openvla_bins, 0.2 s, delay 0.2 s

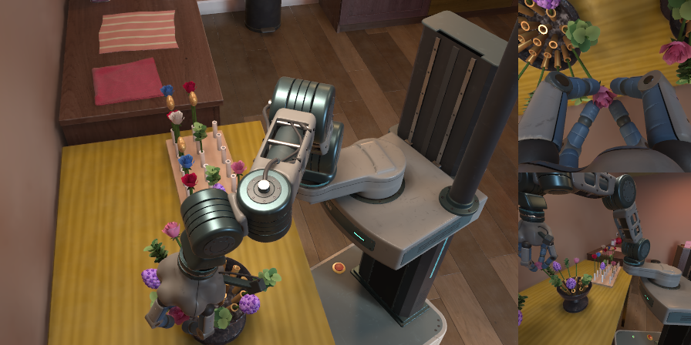R -131 235 872, -26 64 72, -75 34 -58, 25, tips 0 -22 157, 24 0 157, 0 22 157, -23 0 157. Base. Camera 1847, 0 -70 -71

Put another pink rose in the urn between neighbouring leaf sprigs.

130 131 138 128 128 128 15 128 128 128 128 128 128 128 128 128 128 128 128 128 128 128
